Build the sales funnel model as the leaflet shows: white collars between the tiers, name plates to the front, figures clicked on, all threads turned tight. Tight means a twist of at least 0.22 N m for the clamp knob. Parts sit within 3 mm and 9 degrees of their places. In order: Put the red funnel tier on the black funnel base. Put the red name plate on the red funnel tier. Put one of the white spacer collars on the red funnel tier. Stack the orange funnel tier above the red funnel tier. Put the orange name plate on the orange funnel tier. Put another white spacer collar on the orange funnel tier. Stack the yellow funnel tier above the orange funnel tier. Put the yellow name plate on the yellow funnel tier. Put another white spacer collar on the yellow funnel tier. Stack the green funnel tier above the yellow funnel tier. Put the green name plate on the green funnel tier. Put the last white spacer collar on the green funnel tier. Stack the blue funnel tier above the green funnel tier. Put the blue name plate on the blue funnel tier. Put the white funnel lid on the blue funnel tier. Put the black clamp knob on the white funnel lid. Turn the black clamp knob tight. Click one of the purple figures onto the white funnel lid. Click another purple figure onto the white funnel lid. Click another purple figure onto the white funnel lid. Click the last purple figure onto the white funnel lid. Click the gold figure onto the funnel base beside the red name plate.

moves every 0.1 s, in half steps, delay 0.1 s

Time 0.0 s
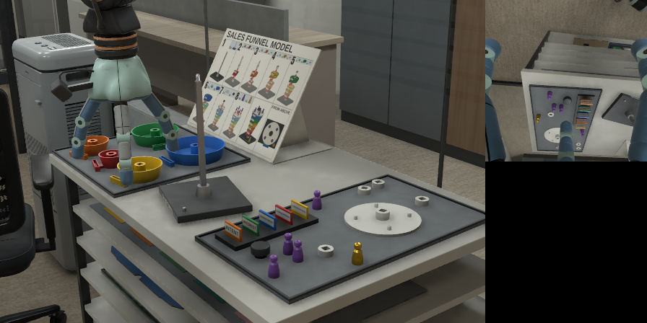C520 R456586494500600500484500599142t500418647i571541647m429541647e387479524

hold
B505500506
B516499521
B528498536
B534497542
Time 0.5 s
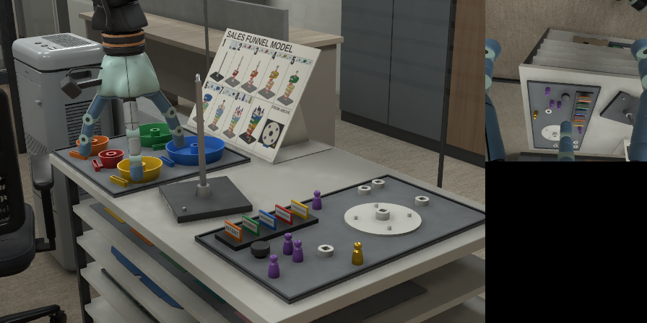C520 R464585501500600500478500598142t500418647i571541647m429541647e394479526

B528497535
B514498518
B503500504
B499501500
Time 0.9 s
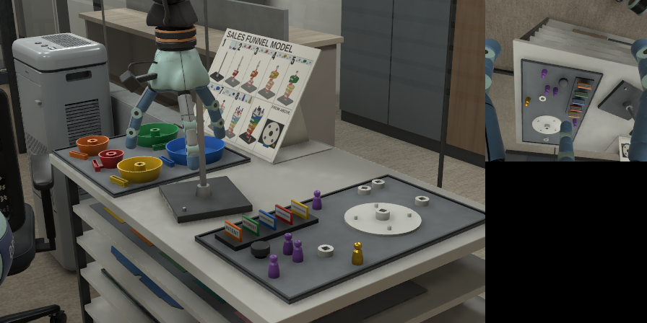C520 R474586508500600500471500596142t500418647i571541647m429541647e402479529

B501500502
B503500504
B505499506
B506499507
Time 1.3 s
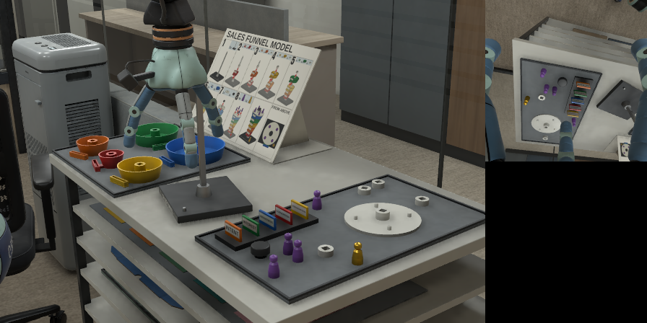C520 R476586509500600500471500596142t500418647i571541647m429541647e403479529

B507499508
B507500509
B508499510
B509499511
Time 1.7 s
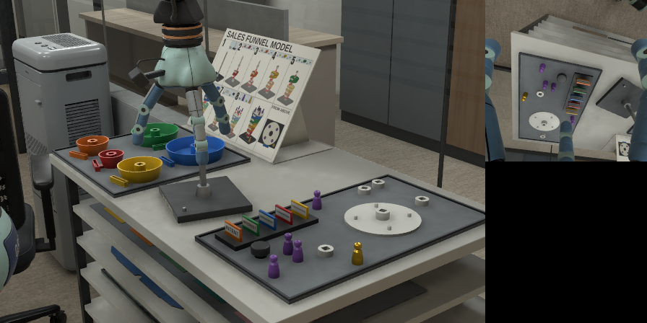C520 R479586513500600500468500595142t500418647i571541647m429541647e406479531

B509499512
B509499512
B510499513
B511499513
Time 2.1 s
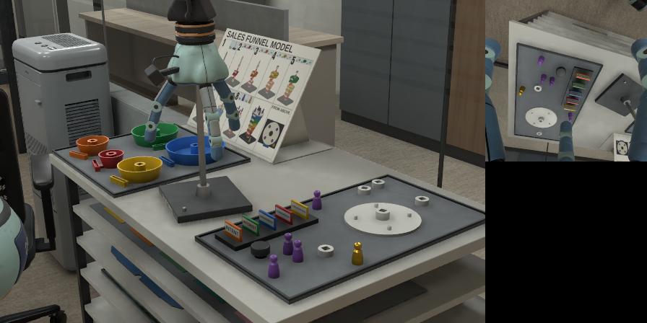C520 R484586517500600500465500593142t500418647i571541647m429541647e410479532

B511499514
B511499514
B510499514
B510499513
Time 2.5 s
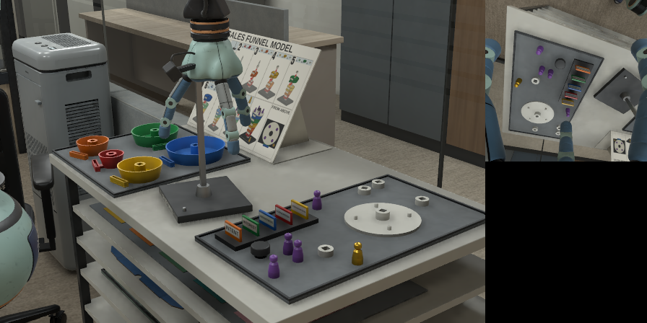C520 R489586523500600500461500592142t500418647i571541647m429541647e415479535

B510499513
B511499513
B510499513
B509499512
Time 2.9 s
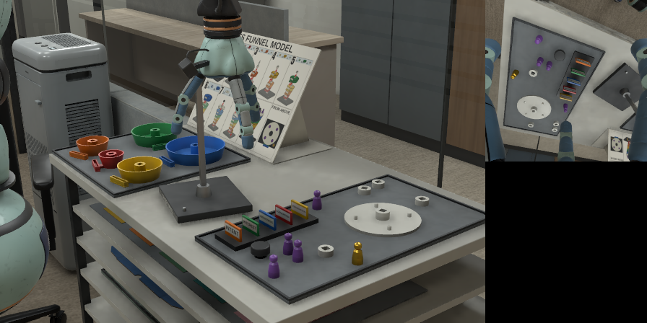C520 R494586528500600500457500590142t500418647i571541647m429541647e419479537

B509499511
B508499510
B507500509
B506500508
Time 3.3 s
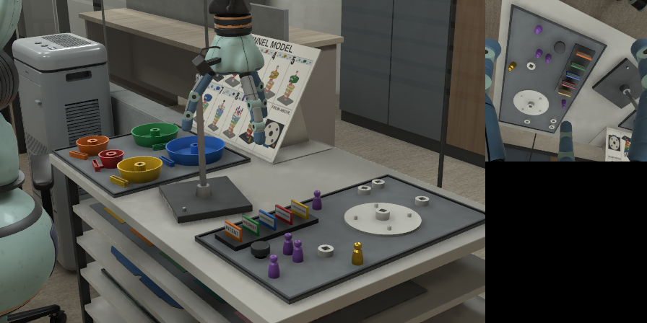C520 R497586532500600500454500589142t500418647i571541647m429541647e422479539

B506499507
B505499506
B504500505
B502500503
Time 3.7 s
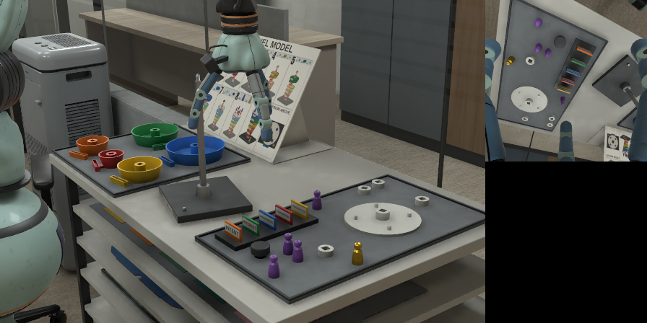C520 R499586535500600500453500588142t500418647i571541647m429541647e424479541

B501500502
hold
hold
B501500501
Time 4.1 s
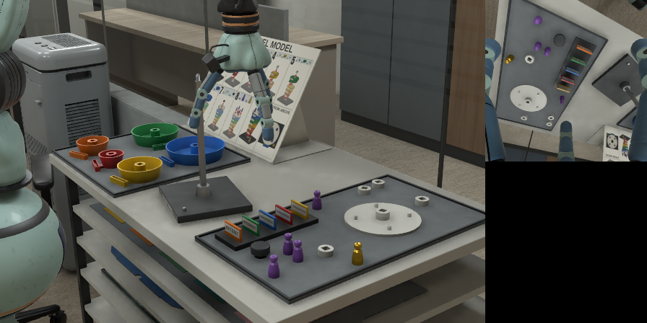C520 R499586536500600500452500588142t500418647i571541647m429541647e425479541

B502500502
B503500503
B503499504
B503499504
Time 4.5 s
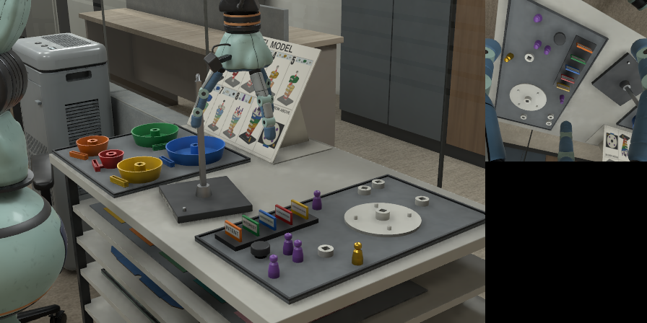C520 R500586537500600500452500587142t500418647i571541647m429541647e426479542

B503500504
B504500505
B505500506
B505499506
